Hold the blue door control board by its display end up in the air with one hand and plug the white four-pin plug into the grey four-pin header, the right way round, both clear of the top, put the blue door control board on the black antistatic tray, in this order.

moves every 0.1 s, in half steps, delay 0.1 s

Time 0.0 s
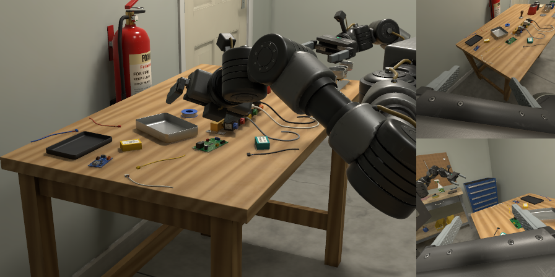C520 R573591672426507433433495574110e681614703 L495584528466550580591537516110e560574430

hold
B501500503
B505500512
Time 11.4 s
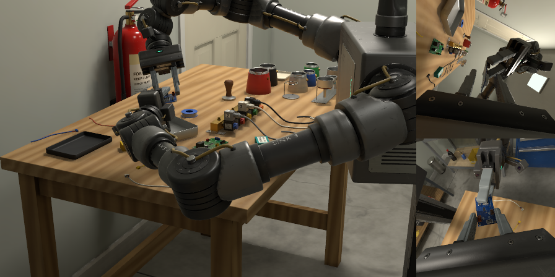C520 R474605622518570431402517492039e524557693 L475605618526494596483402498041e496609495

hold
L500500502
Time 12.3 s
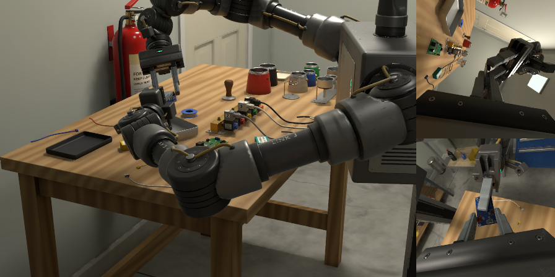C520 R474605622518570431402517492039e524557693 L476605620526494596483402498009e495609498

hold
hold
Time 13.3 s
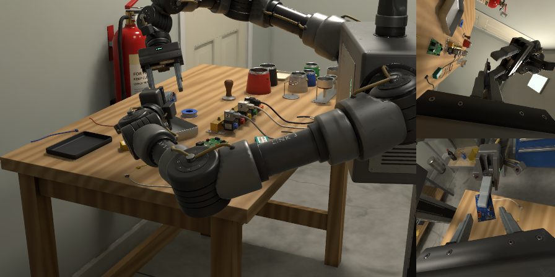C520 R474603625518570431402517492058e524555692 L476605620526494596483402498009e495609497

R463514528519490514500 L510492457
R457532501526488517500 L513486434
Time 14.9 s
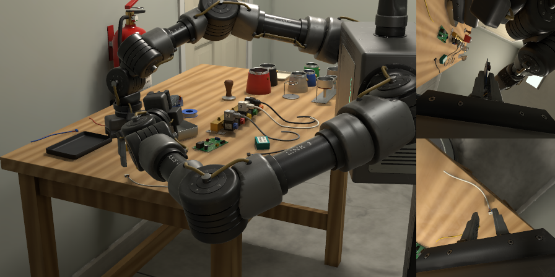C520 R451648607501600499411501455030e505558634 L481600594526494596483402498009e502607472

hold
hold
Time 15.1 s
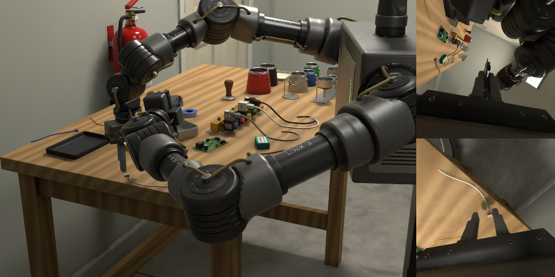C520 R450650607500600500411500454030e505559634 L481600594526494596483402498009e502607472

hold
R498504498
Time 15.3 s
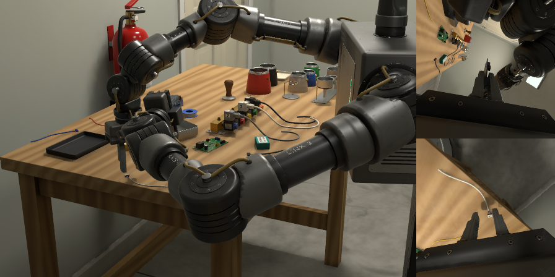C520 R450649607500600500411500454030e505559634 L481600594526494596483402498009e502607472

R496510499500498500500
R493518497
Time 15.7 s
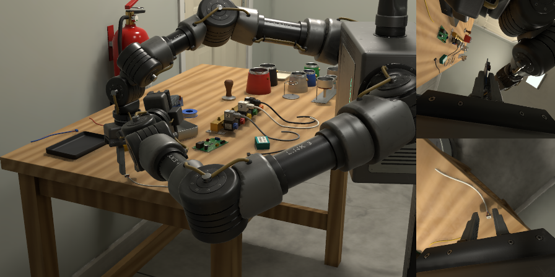C520 R449652606500600500411500454030e504562632 L481600594526494596483402498009e502607472

R498516500
R500510500
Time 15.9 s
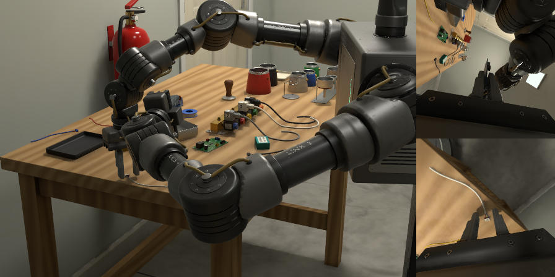C520 R449654606500600500412500452030e504563632 L481600594526494596483402498009e502607472

R502508500
hold
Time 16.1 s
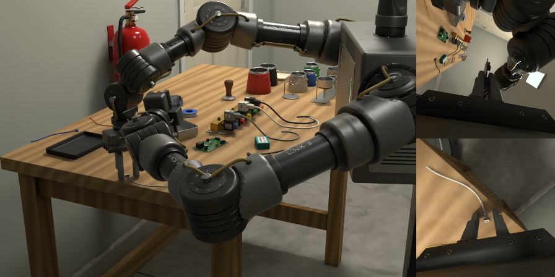C520 R449655606500600500412500453030e504564632 L481600594526494596483402498009e502607472

hold
R500502500500500500470
hold
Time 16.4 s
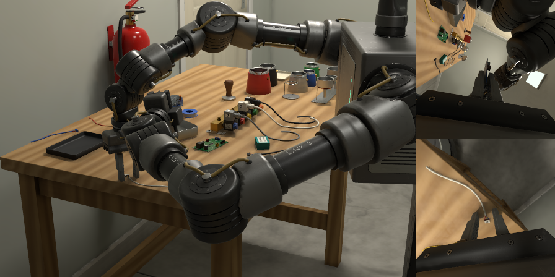C520 R449655606500600500412500453030e504564632 L481600594526494596483402498009e502607472

hold
hold
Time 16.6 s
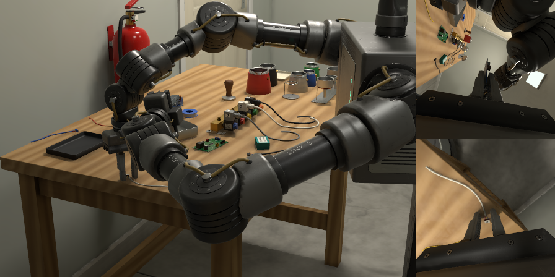C520 R449655606500600500412500453008e504564632 L481600594526494596483402498009e502607472

hold
hold
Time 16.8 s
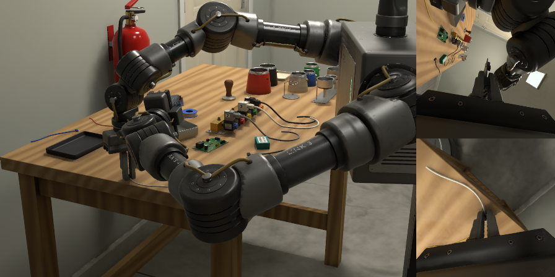C520 R449655606500600500412500453007e504564632 L481600594526494596483402498009e502607472

R500500500
R500490500498500500500
R502476500496502499500
R502458502487504498500
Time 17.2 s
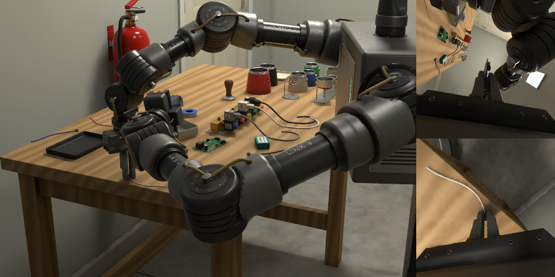C520 R449654606500600499412500453007e504562633 L481600594526494596483402498009e502607472

R506448501481506498500
R508444500473510495500
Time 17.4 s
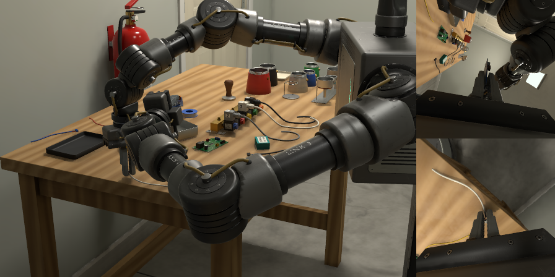C520 R449649606500600494411498454007e505559638 L481600594526494596483402498009e502607472

R510444498466512495500
R510444500464514495500
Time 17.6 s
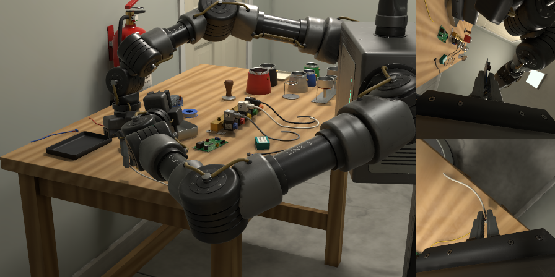C520 R450645606501599487410496457007e505557641 L481600594526494596483402498009e502607472

R510446500464514493500
R513446502463512491500
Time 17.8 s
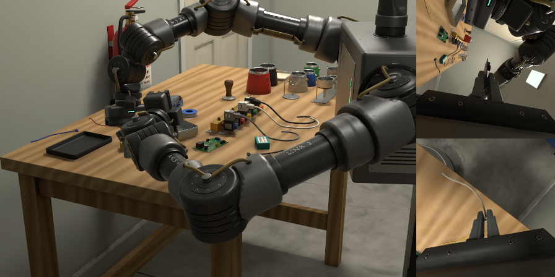C520 R451638606502596472407491464007e507555655 L481600594526494596483402498009e502607472

R515446501463512491500
R515446503463512491500
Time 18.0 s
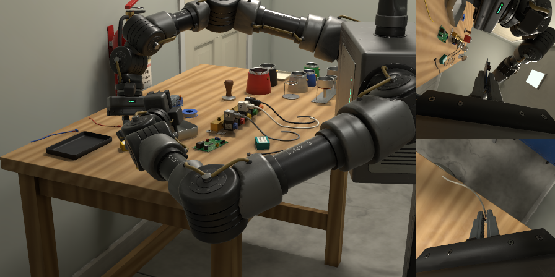C520 R452634606503593462406490468007e508555659 L481600594526494596483402498009e502607472

R515446503463512491500
R517448503463510489500
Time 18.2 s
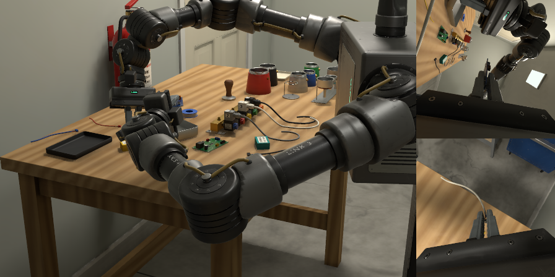C520 R453628606504587451404489474007e510556667 L481600594526494596483402498009e502607472

R519448504463510489500
R519446504463510487500
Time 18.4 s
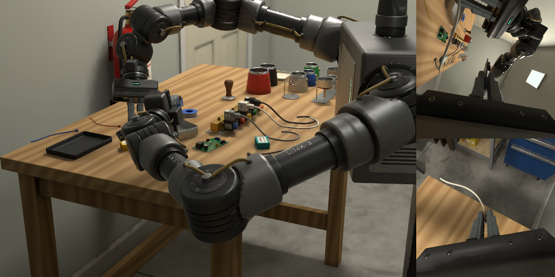C520 R455623607504580440403489479007e512558675 L481600594526494596483402498009e502607472

R520446506463508487500
R520446506463508487500
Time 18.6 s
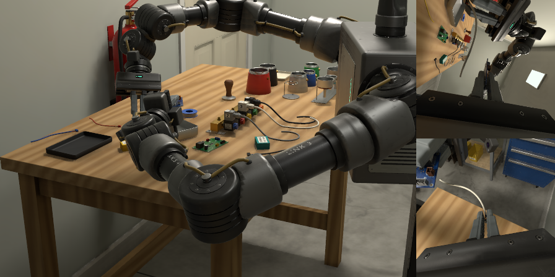C520 R457617607505571430402491484007e515561682 L481600594526494596483402498009e502607472

R522446506465508487500
R523446503464506485500
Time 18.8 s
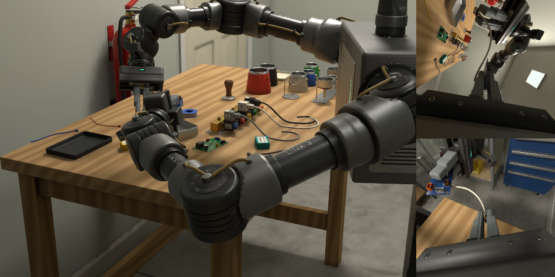C520 R460610608506558419401494489007e519567690 L481600594526494596483402498009e502607472

R525446503464506485500
R527448503464506485500
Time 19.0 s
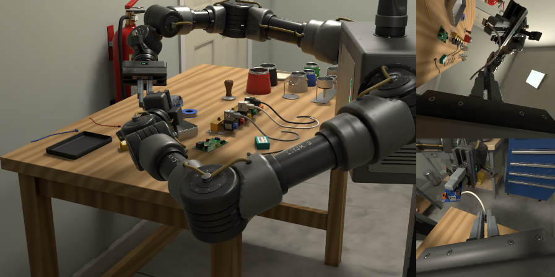C520 R462604608507547412400498491007e522572695 L481600594526494596483402498009e502607472

R527448503462506485500
R530448498462504485500
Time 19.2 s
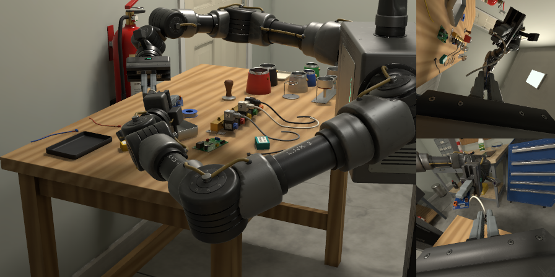C520 R465599609507536407400503494007e525578699 L481600594526494596483402498009e502607472

R531452492464502485500
R533462481466502484500
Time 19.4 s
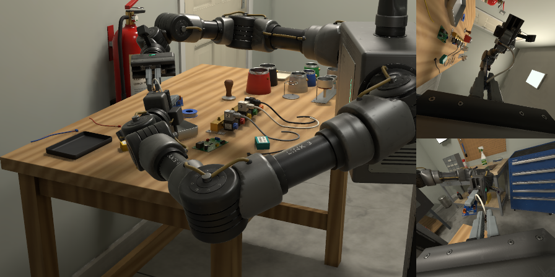C520 R467595609507526404400506495007e527581701 L481600594526494596483402498009e502607472

R535474470466500484500
R530488465473500489500
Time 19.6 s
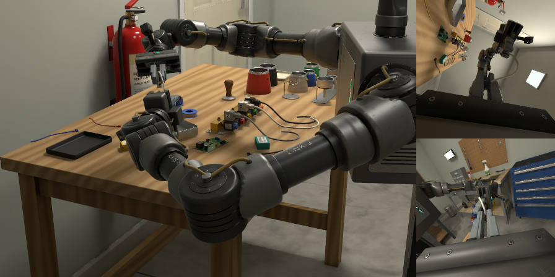C520 R472590606507511401401512494007e530592703 L481600594526494596483402498009e502607472

R525502464482500491500
R516514470491500496500
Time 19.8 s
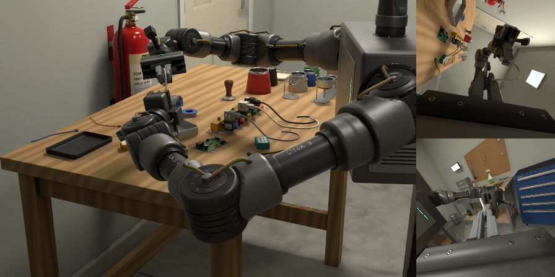C520 R474589604507504400401515493007e530595703 L481600594526494596483402498009e502607472

R511518482496500499500
R504516491
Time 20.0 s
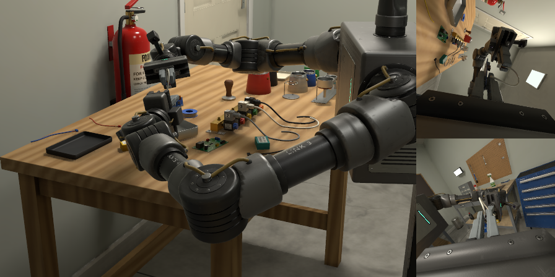C520 R476590600507500400402516493007e531599702 L481600594526494596483402498009e502607472

R504510497
R502506500
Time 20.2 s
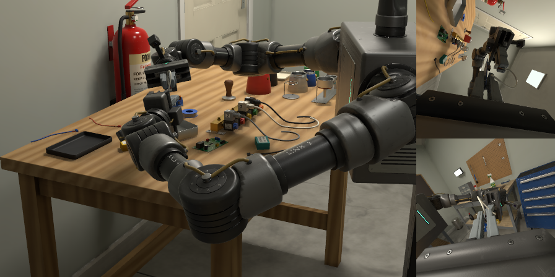C520 R476592599507499400402516493007e531601702 L481600594526494596483402498009e502607472

hold
R500500500
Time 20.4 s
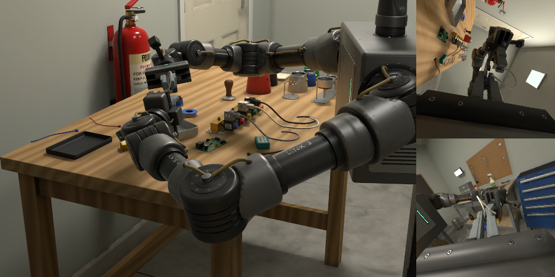C520 R477593599507499400402516493007e531601702 L481600594526494596483402498009e502607472

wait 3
R500502500
R500504500
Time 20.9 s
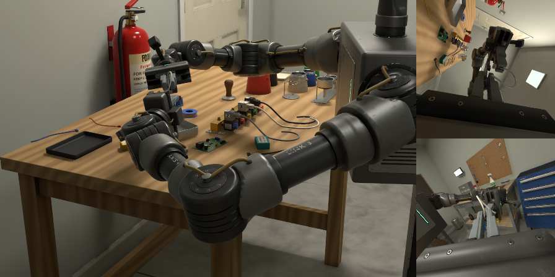C520 R476592599507499400402516493007e531601702 L481600594526494596483402498009e502607472

R502506500
R502506500
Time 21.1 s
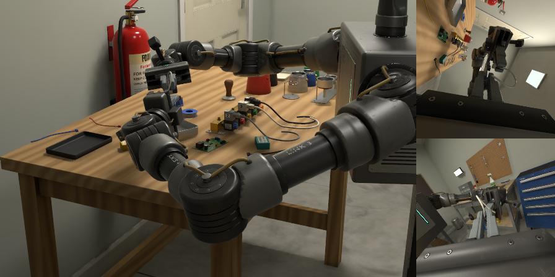C520 R476593599507499400402516493007e531601702 L481600594526494596483402498009e502607472

R502506500
R502508500498500500500
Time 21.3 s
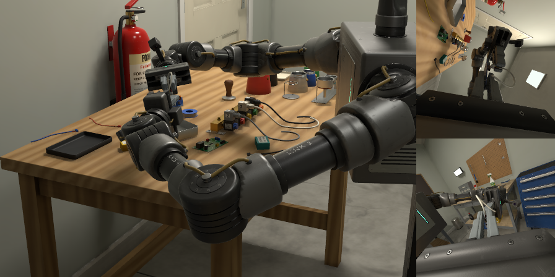C520 R477594599507499400402516493007e531602702 L481600594526494596483402498009e502607472

R502510502494502499500
R502512502492502500500
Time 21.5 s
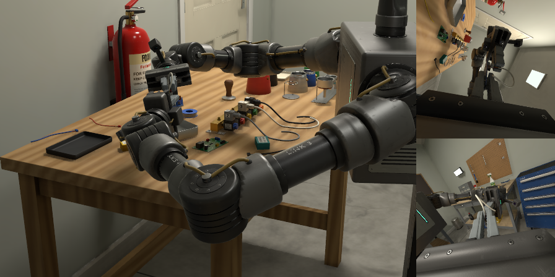C520 R477594599507498400402516493007e532603702 L481600594526494596482402499009e502607472

R502514502492502500500
R502518502494500499500
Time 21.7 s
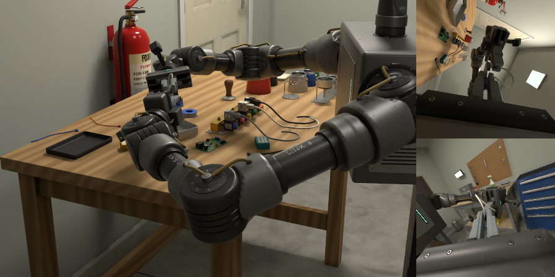C520 R477595600506494400401516493007e533606702 L481601594526495596482402499009e501607472

R504522501496500499500 L500494500
R504524499
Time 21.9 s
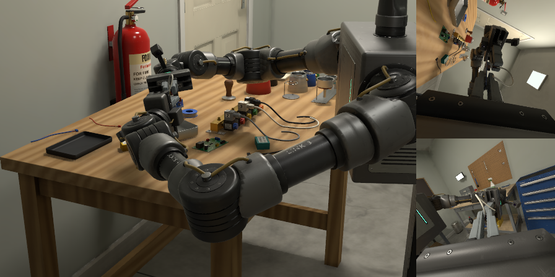C520 R477596600506491401401515493007e534608702 L481601594526496596482402500009e501606472

R504528499
R504530499
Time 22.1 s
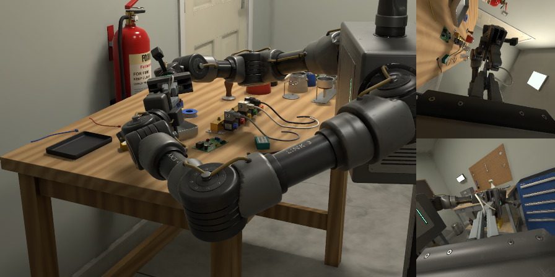C520 R477597600506490401401515493007e534609702 L481601594526496596482402501009e501606472

R504528499
L498486500509500502500
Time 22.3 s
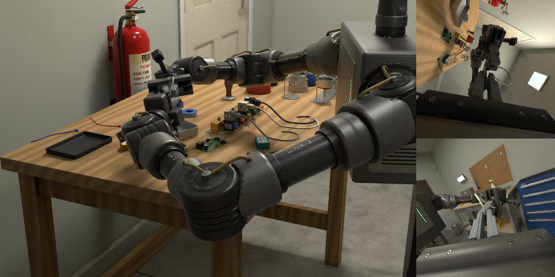C520 R477598600506489401401515493007e534609702 L481602594526497596482402502009e501606472

R504518499
R502506500
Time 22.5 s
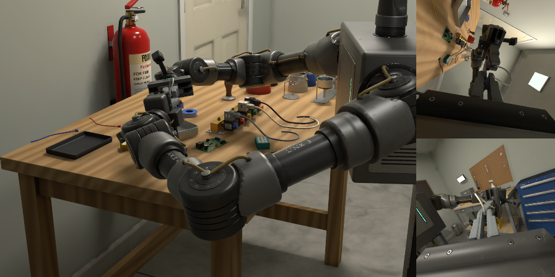C520 R477599600506489401401514493007e534610702 L481602594527498596482402503010e501606472

R500496500
R498490498507498496500
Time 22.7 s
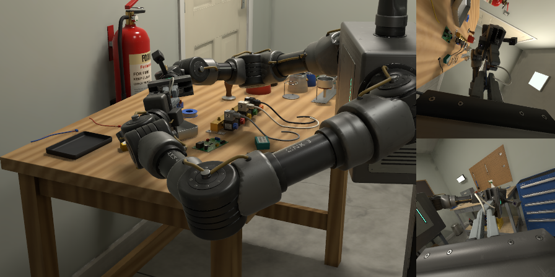C520 R477598600506489401401515493007e534609702 L481602594527497596482402502010e501606472

R498488498
R500488498506500499500
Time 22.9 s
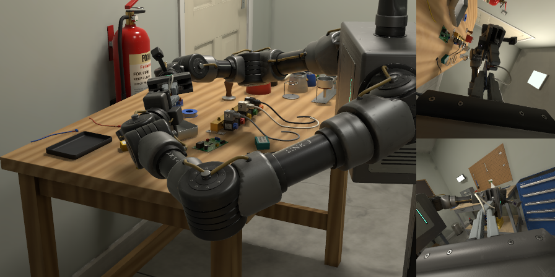C520 R477596600506491401402516492007e533607702 L481600594527495596483401499009e501606473

R500488498
hold
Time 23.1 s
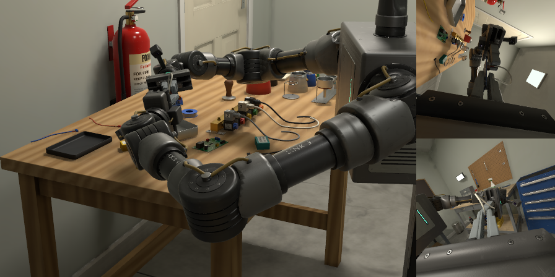C520 R477595600506493400402516493007e533606702 L481599594527493596483401497009e501607473

hold
R500496500
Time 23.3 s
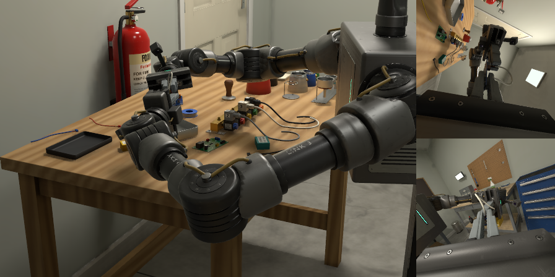C520 R477595600506494400402516493007e533605702 L481599594526493596483401497009e501607473

hold
hold
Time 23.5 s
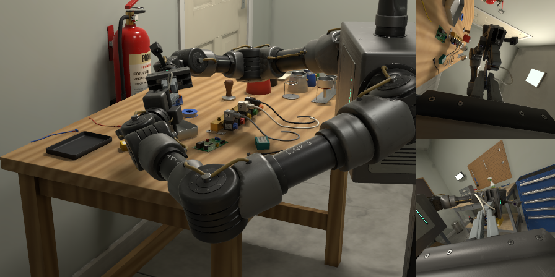C520 R477595600506494400402516493007e533605702 L481599594526493596483401497009e501607473

R500500500
R500504500500500500540
R500506500500500500540
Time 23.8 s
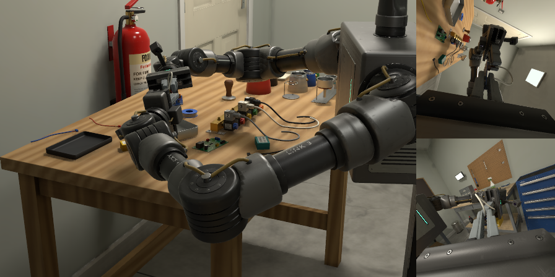C520 R477595600506494400402516493007e533605702 L481599594526493596483401497009e501607473

R502506500500500500540
R502504498502500500540
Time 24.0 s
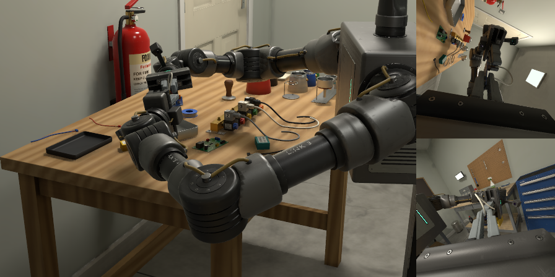C520 R477595600506494400402516493016e533605702 L481600594526493596483401498009e501607473

R502502498504498499528
R502500498512498500500
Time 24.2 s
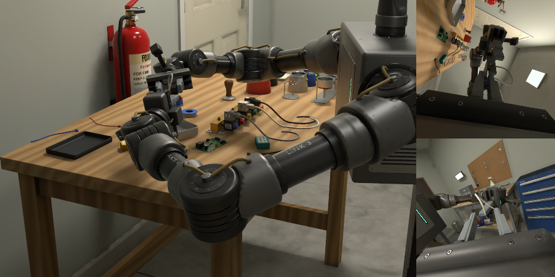C520 R477596600506494400402516493045e533605702 L481600594526494596483401498009e501607473

R503502495521496502500
R503502493529496502500
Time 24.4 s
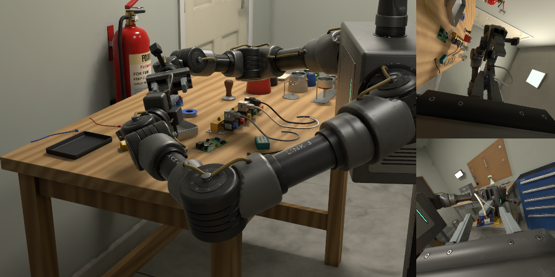C520 R477596599507499400402517493058e531601702 L481600594526494596483401498009e501607473

R504502491533494503500
R504502491535494503500
